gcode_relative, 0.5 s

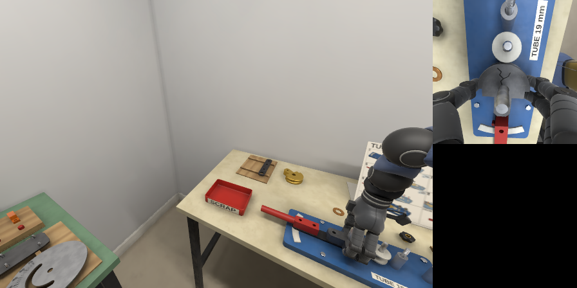R 582 -320 61, 0 0 -100, -97 25 0, 83, tips 0 -59 176, 15 47 177, -15 46 176. Base. Camera 144 17 585, 86 24 -44, 26 -97 -1

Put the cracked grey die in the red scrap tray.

G91 G1 X-0.6 Y0.4 Z47.4 A0.0 B0.0 C0.0 S68.4
